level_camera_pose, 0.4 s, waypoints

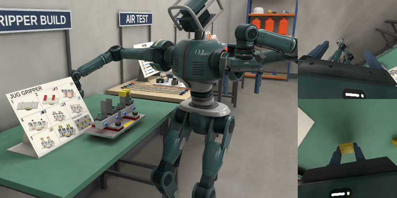R -437 540 1701, 1 100 -2, -59 2 81, 36. L 340 263 1052, 0 100 0, -99 0 -12, 110. Base. Camera 578, 0 27 96, 100 0 0
R391635675501600498441502581036 L585566513500600500401500488110 B500500500

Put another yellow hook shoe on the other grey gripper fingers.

R395613671501600498442502581000 L585566513499600500401499488110
